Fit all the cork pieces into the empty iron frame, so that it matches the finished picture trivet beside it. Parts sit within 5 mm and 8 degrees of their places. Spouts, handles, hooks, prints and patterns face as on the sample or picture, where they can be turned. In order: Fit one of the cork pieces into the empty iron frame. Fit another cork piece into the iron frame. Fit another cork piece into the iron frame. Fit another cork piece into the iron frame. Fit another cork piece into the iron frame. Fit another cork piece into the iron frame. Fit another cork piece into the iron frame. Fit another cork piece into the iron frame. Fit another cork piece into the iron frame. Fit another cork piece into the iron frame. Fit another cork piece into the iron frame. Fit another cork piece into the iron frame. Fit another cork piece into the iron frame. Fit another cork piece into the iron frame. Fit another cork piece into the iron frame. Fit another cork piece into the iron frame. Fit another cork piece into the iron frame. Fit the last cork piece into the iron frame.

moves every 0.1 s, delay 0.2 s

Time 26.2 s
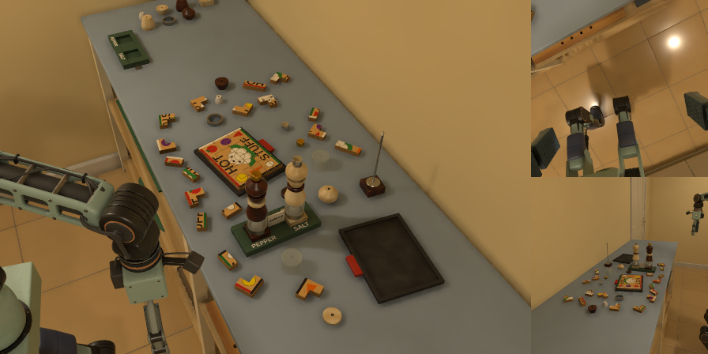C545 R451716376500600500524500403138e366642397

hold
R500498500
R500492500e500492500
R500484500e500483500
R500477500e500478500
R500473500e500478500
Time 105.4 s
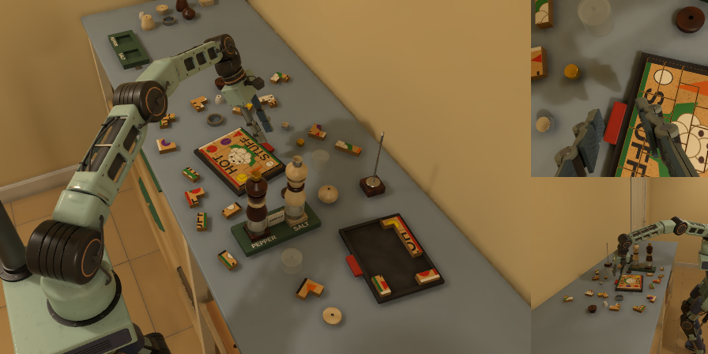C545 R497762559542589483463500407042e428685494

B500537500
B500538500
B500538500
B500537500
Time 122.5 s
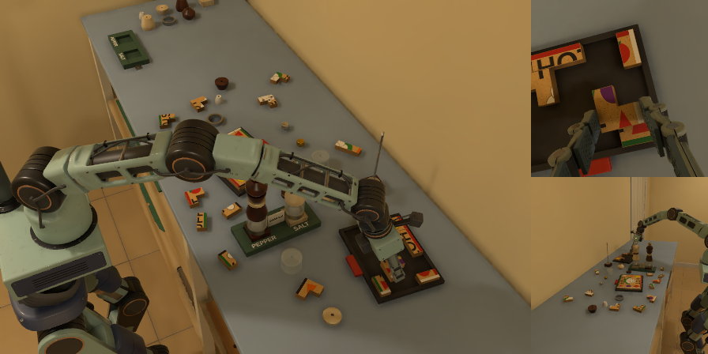C545 R573765435533594512533500406051e466674437

hold
R500500500
hold
hold
R500502500
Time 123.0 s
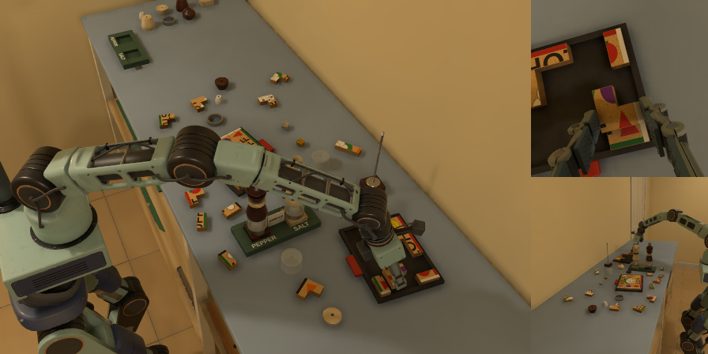C545 R573766434534593511532500405051e466675436

R500505500
R501506500
R501505500
R500505500
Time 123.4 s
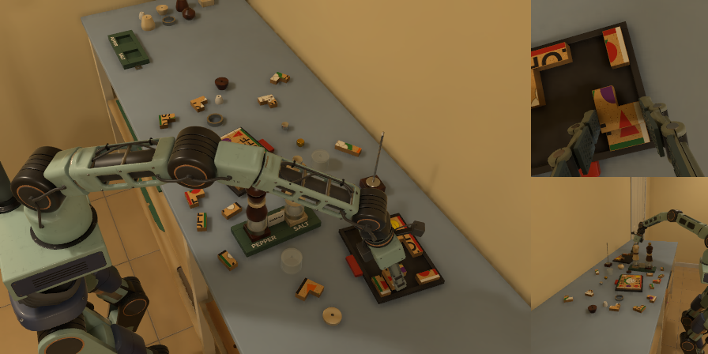C545 R574768434534593511532500405051e467676436

R498505500
R498505500
R499505500
R500505500
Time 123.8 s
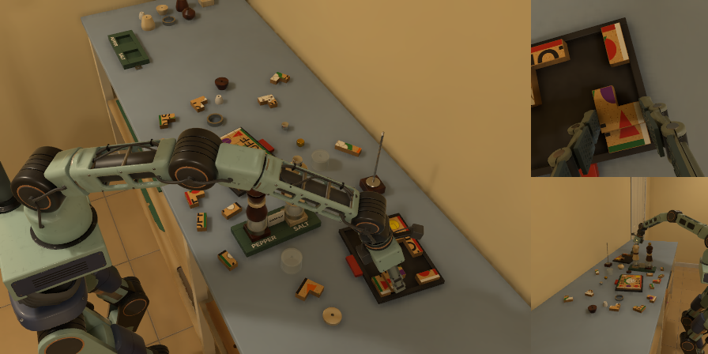C545 R573770434534593511532500405051e467677436

R500505499
R500504499
R500502500
hold
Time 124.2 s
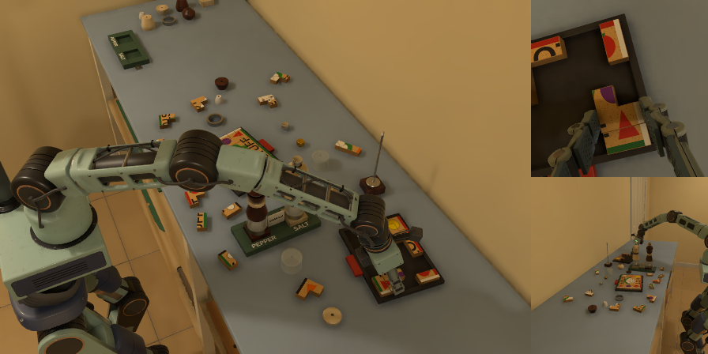C545 R573772433534593511532500405051e467678436

hold
R500500500500500500510
R500500500500500500505
hold
hold
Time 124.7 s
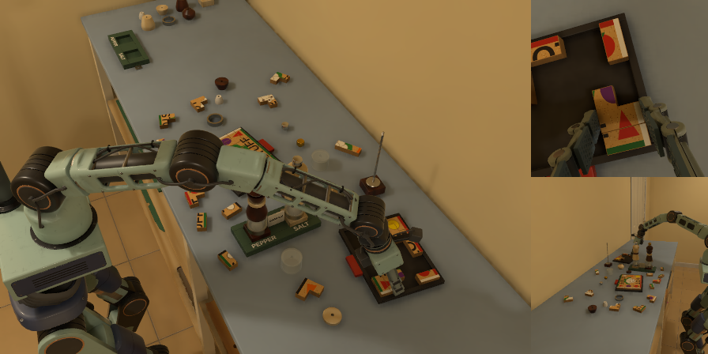C545 R573772433534593511532500405055e467678436

hold
R500495500
R500487501
R494481511
R486478526500500500486
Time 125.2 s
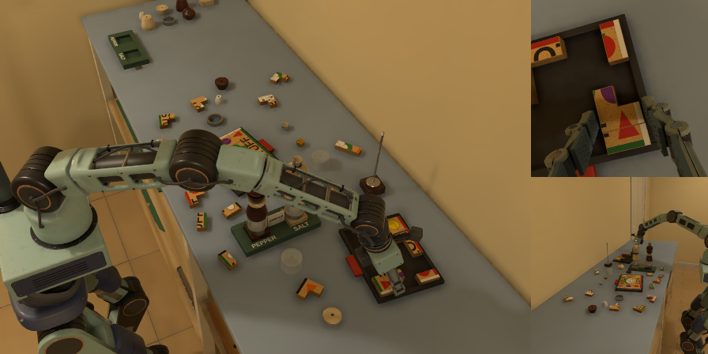C545 R573770434534593511532500405056e467676436

R480476538
R478474541
R478474543500500500500
R478474544
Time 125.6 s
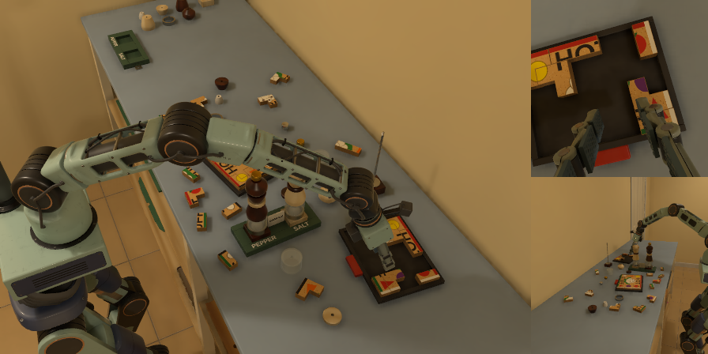C545 R566759448534593511532500405042e460661443

R478475545
R478477545
R478480546
R478483547
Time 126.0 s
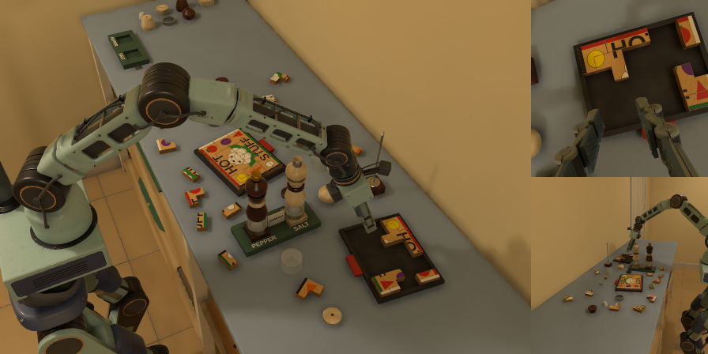C545 R556748467535593511532499405042e451648453

R477486549
R477490550500499500500
R478495550
R479499551501499500500
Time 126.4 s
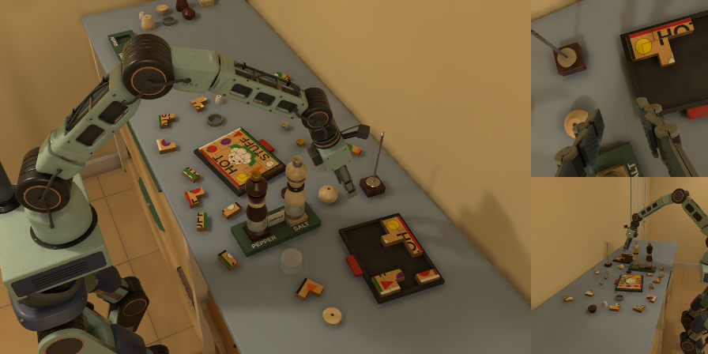C545 R547742488535593511533499405042e444641463

R478502551
R479505550501500499500
R479507551
R479508550501499499500
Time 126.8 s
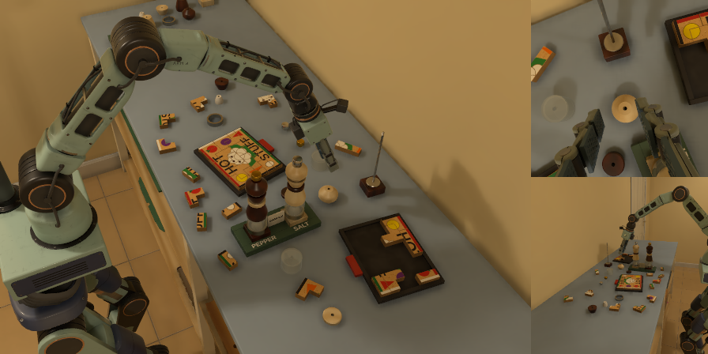C545 R537743510536593513533500406042e439639474

R479510550501499498500
R479511550
R479512550500500499500
R479512551500499499500
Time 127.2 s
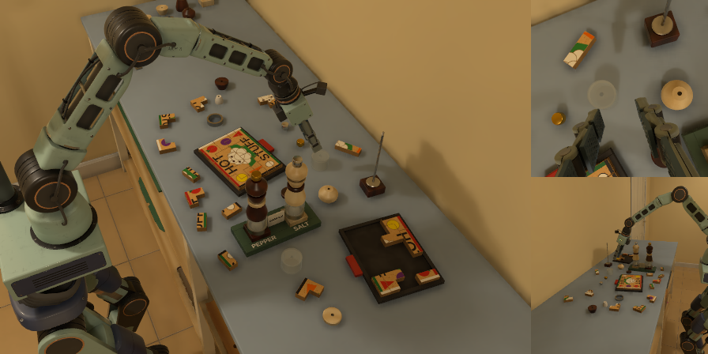C545 R528747532538592514534500406042e434640486

R480511550501499498500
R480511550
R479511551501500498500
R480510551
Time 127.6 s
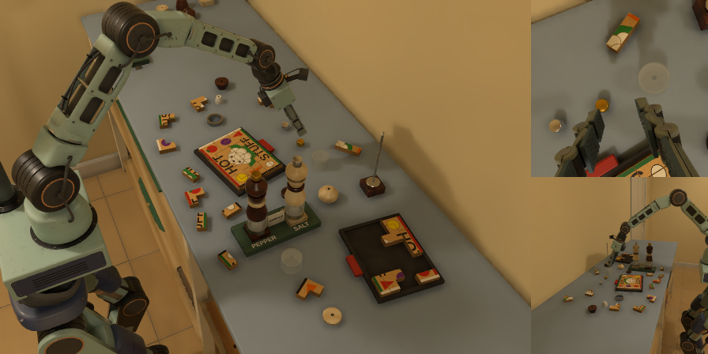C545 R520752554539591515535500406042e430645499

R479509551
R480509550500499499500
R479509551501499498500
R479508550
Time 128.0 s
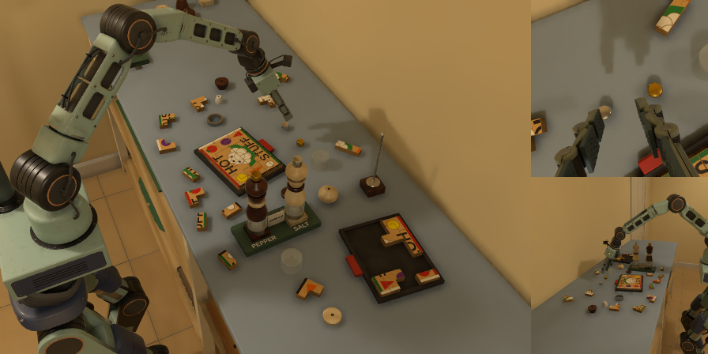C545 R511756577541590515535500406042e425654512

R478509551
R479509550500500499500
R481509544
R485507535
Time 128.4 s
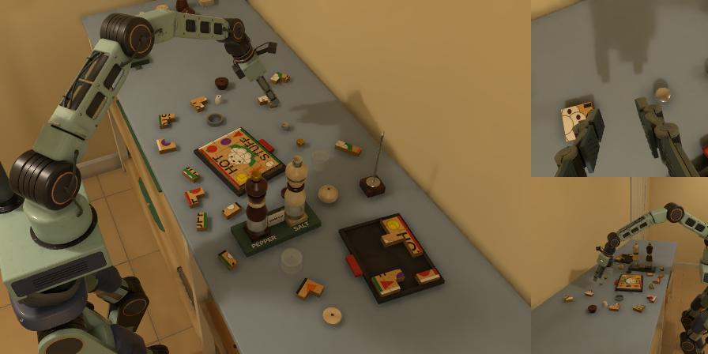C545 R502760599542589515535499406042e421666523

R489505526
R491504520
R494502512
hold
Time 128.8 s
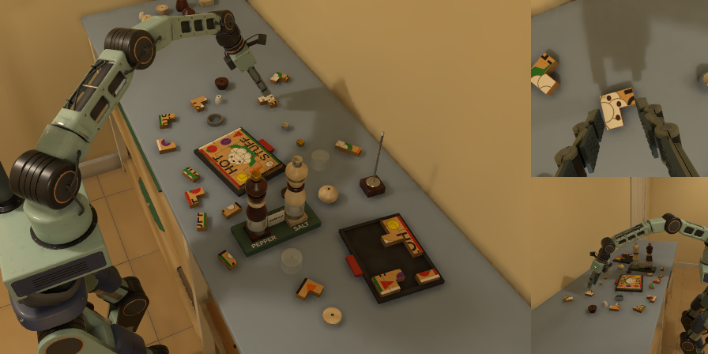C545 R496762611543589515535499406042e419678529

R501500500
hold
hold
R500504500
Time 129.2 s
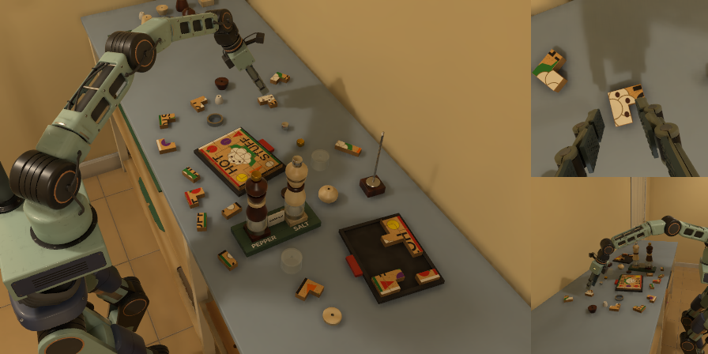C545 R496763612543589515535499406042e419679530

R500511500
R500518501
R500522501
R500521500
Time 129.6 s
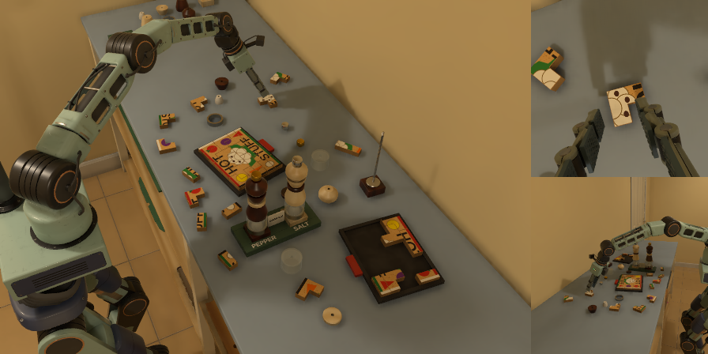C545 R496767613543589515535499406042e420681530

R500515500
R500508500
hold
hold
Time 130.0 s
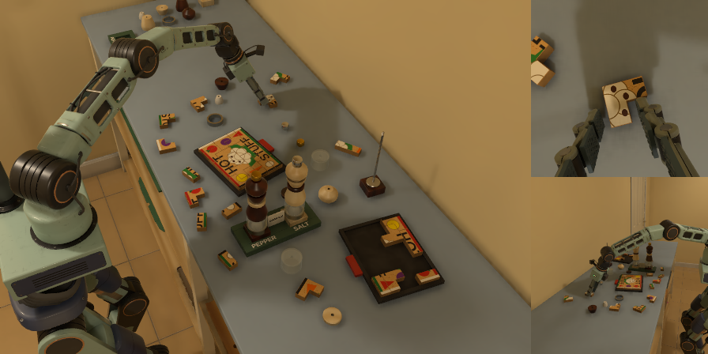C545 R496774613543589516535499406042e420684531

R500500500500499500478
hold
hold
hold
hold
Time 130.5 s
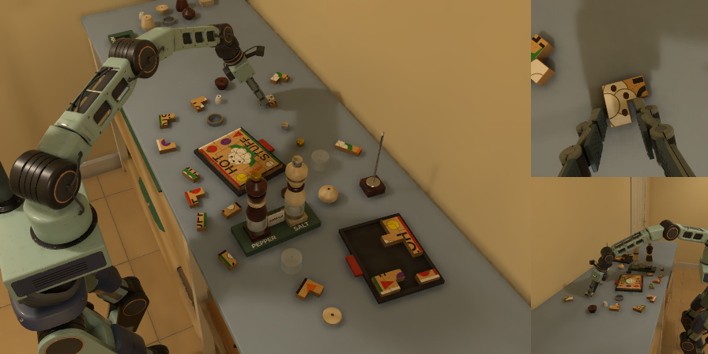C545 R496774613543589516536499407025e420684531

hold
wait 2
R500494500
R500486500
R501475498499497501500
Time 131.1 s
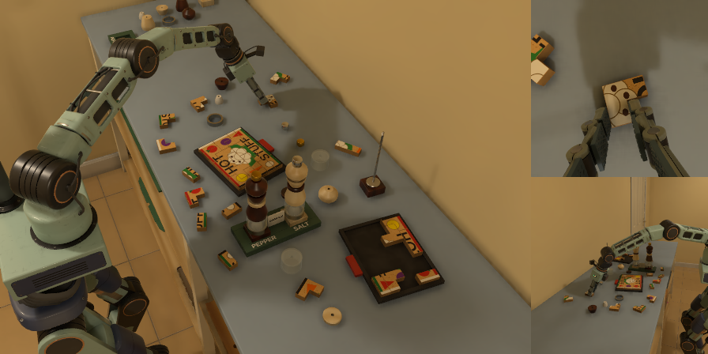C545 R496773613543589516536499407025e420684531

R502470496498493502500
R504470495498488502500
R505475492497484503500
R510479483496483504500
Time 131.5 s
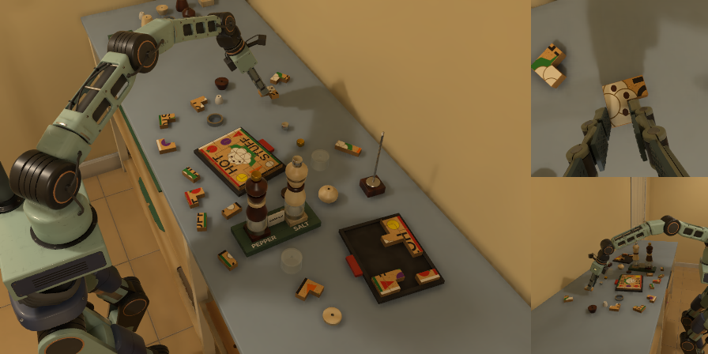C545 R496761611539590518545498411025e422676528

R516481475497483504500
R519485470498483503500
R520489467498483502500
R520492467498483502500
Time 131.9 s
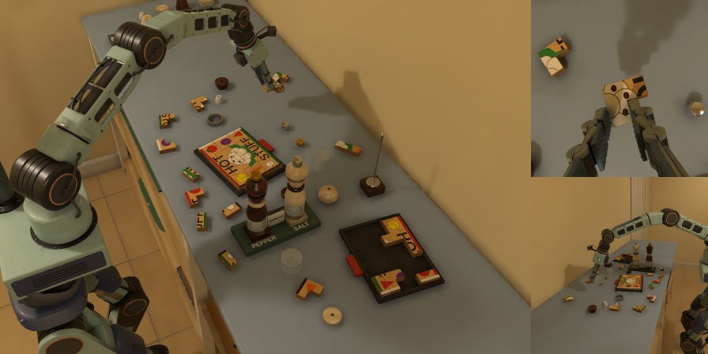C545 R503753602530593523566497425025e430666518

R520491468498483503500
R520488469499483503500
R518487472500484502500
R513487480500487501500
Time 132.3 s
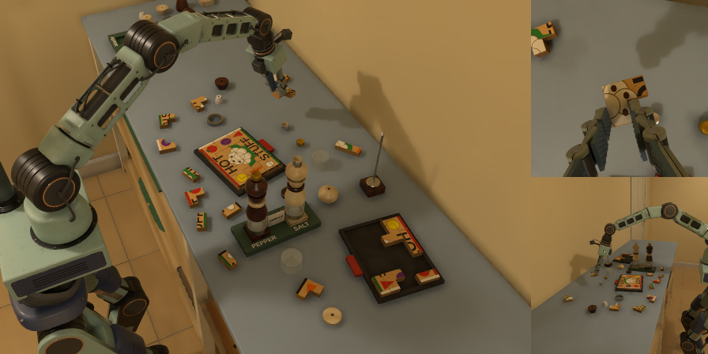C545 R511749588520594527583498445025e440661505

R508488488500491500500
R503494495
R501498499499499500500
hold
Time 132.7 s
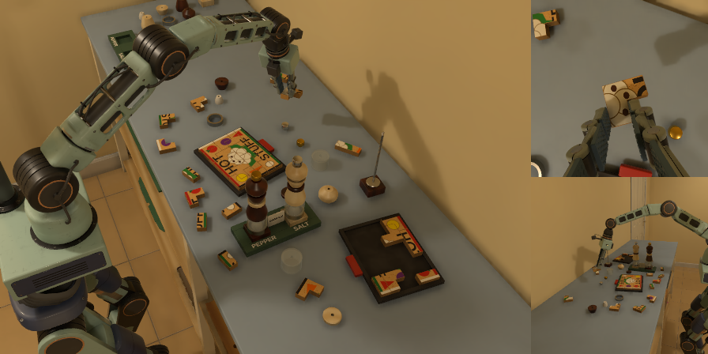C545 R515744581515594530590499457025e444659499

R500501500500500500500
hold
hold
hold
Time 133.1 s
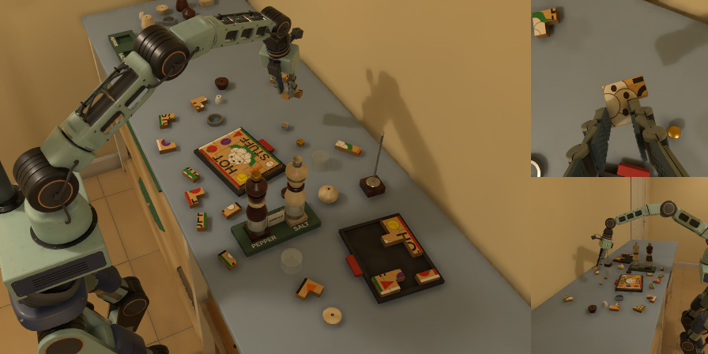C545 R515744581515594530590499457025e444660499

B500498500
B500495500
B500492500
B500490500
B500487500
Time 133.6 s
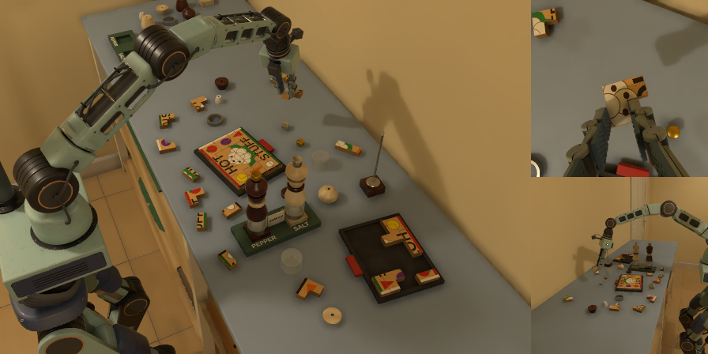C545 R516744580515594530590499457025e445660498

B500483500
B500480500
B500478500
B500475500
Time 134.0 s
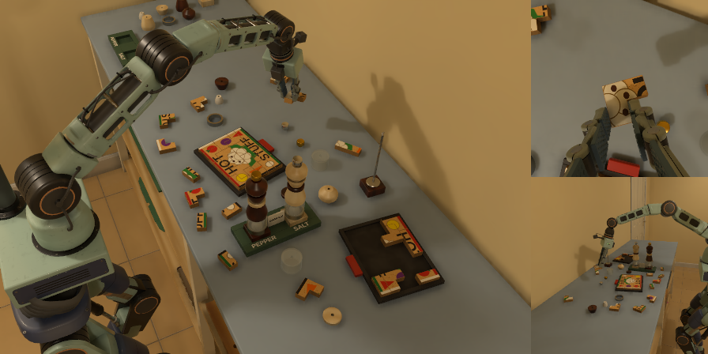C545 R518744574515594530590499457025e448660492

B500473500
B499471500
B499469499
B500467499
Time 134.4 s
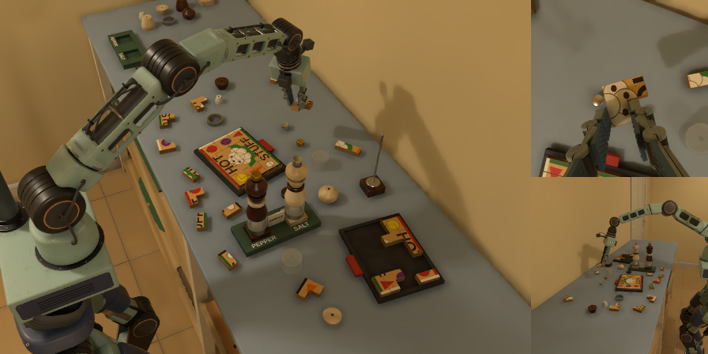C545 R523744564515594530590499457025e453660481

B500466500
B500464500
B500462500
B500462500
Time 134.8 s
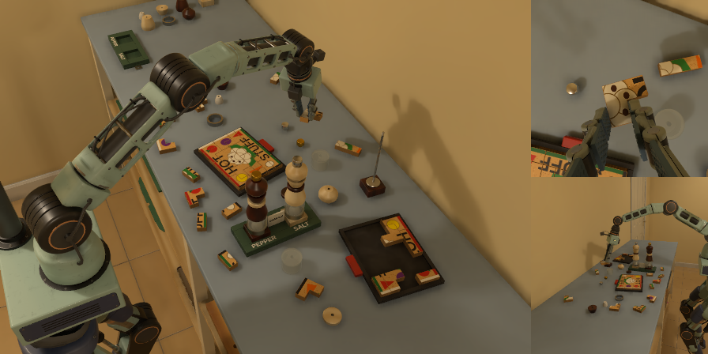C545 R530744551515594530590499457025e459660468

B500461500
B500461500
B499461500
B499461499
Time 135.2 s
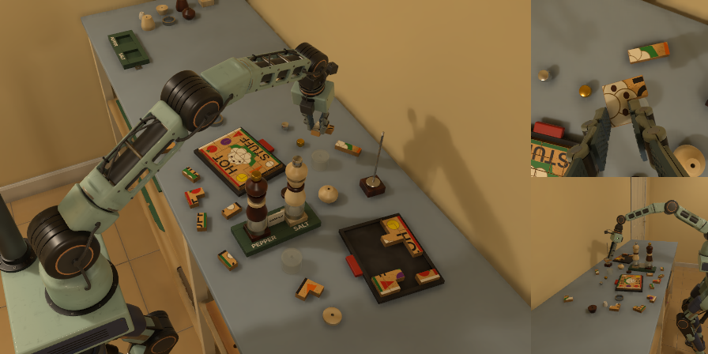C545 R537744536515594530590499457025e467660452

B500461499
B500461500
B500462500
B500463500
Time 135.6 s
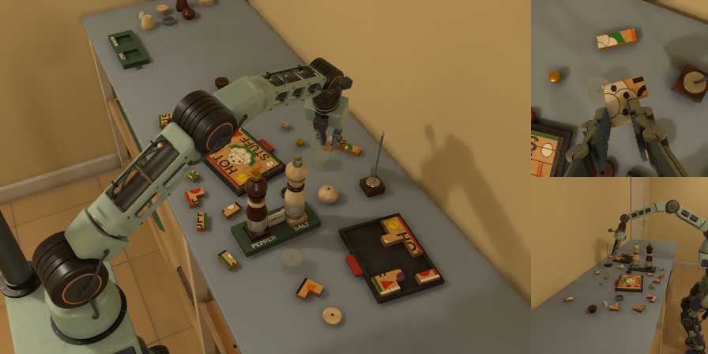C545 R545744520515594530590499457025e474660437

B500465500
B500466500
B499468500
B499470500
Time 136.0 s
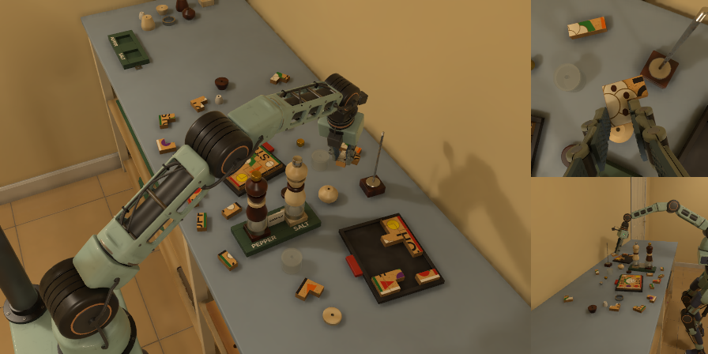C545 R552744506515594530590499457025e481660423

B500472500
B500474500
B500476500
B500479499
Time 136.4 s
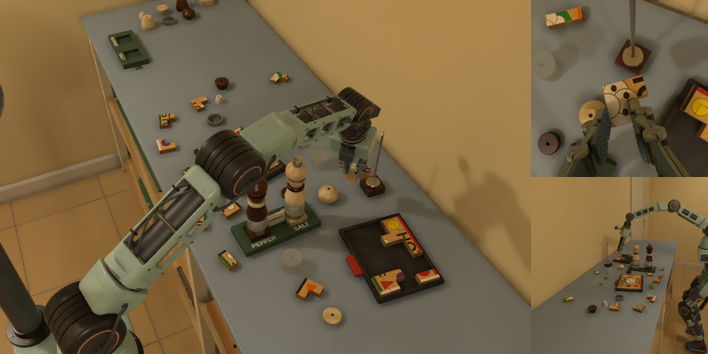C545 R557744495515594530590499457025e486660412

B500482499
B500485500
B500488500
B500491500
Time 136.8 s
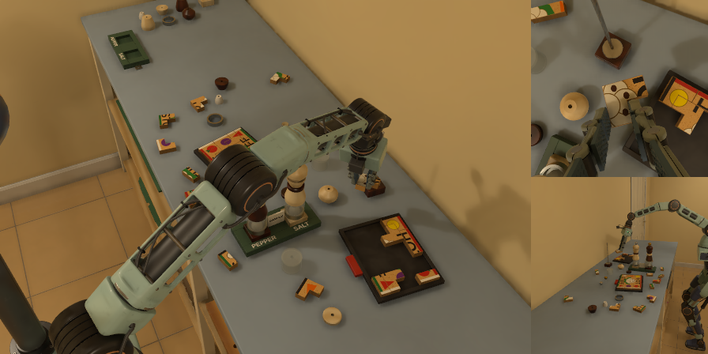C545 R561744486515594530590499456025e490660404

B500494500
hold
hold
hold
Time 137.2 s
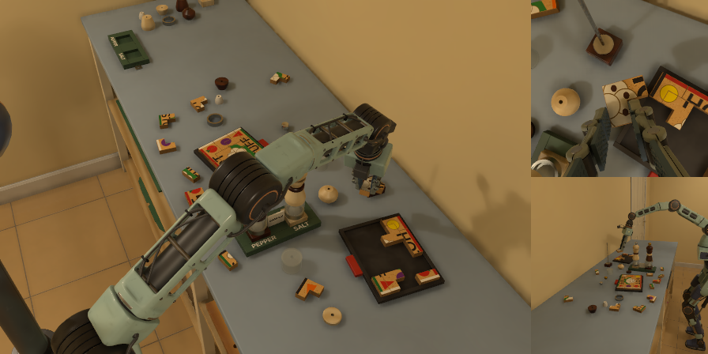C545 R563744483515594530590499456025e491660402

hold
hold
R503503496500497500500
R506507490500493500500
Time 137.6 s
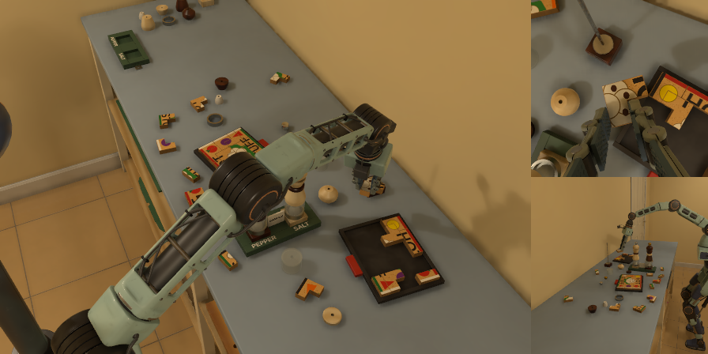C545 R563744483515594530590499456025e491660402

R511510482501489501500
R515511477502486501500
R517511473502484501500
R518510472502483501500
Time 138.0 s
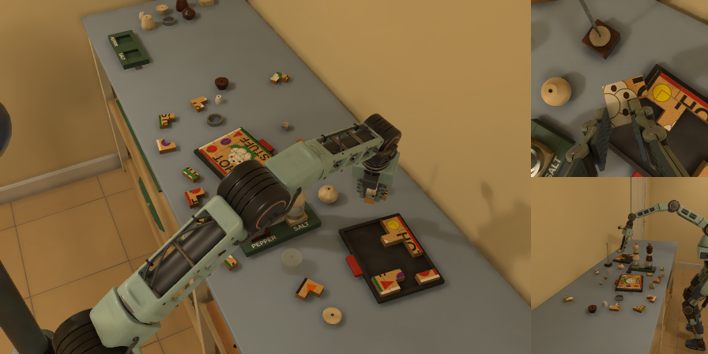C545 R568749475509594533596500474025e496662396

R518509471502483501500
R518510471503483501500
R518511472503483500500
R517512473504483500500
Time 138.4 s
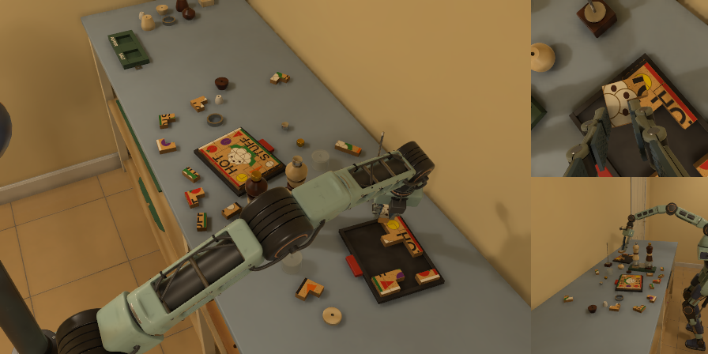C545 R574752464499593537600502496025e505669387

R515517476504484499500
R513522481504485499500
R508521488503488499500
R505517493502491500500
